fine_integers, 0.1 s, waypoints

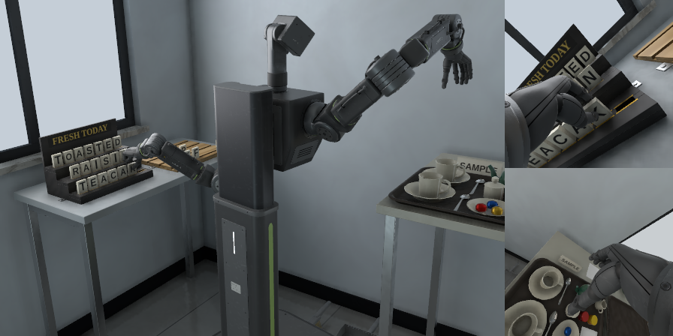R 360 -440 419, 0 0 -100, 100 0 0, 81, tips 13 -10 103, 18 89 104, 3 90 105, -11 90 102, -24 88 86. L -133 630 47, -6 43 -90, 15 -89 -44, 6, tips 12 -29 104, 19 -47 106, 6 -47 105, -8 -35 48, -18 -34 43. Base. Camera -1222 -1163 713, 67 67 -32, 70 -71 -3
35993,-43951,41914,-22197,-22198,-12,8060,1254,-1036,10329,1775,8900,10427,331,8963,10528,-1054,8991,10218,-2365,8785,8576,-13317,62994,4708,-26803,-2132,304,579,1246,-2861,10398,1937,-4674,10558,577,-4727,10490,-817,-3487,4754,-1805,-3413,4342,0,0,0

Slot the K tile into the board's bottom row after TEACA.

35985,-43902,41942,-22203,-22205,4,8060,1252,-1034,10329,1776,8898,10428,330,8961,10528,-1056,8989,10218,-2366,8784,8576,-13306,63107,4705,-26765,-2157,375,0,1247,-3262,10298,1938,-4476,10459,577,-4527,10390,-823,-3499,4726,-1775,-3416,4344,9,-8,-3
